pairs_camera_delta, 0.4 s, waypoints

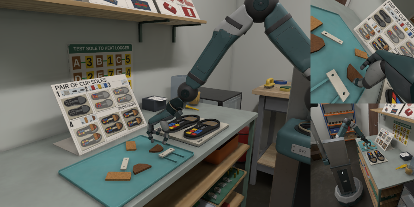R 10 150 930, 1 97 26, -93 -9 37, 21, tips 15 21 124, 15 70 125, 7 43 74. Base. Camera 422, 0 -97 -25

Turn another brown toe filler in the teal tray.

position x=+1 y=+1 z=+0 rotation rx=-0.1 ry=+0.0 rz=+0.1 grip=-10 thumb thumb_x=+0 thumb_y=+6 thumb_z=+0 index index_x=+0 index_y=-8 index_z=+0 middle middle_x=+0 middle_y=+0 middle_z=+0 | base forward=+0 left=+0 turn_left=+0.0
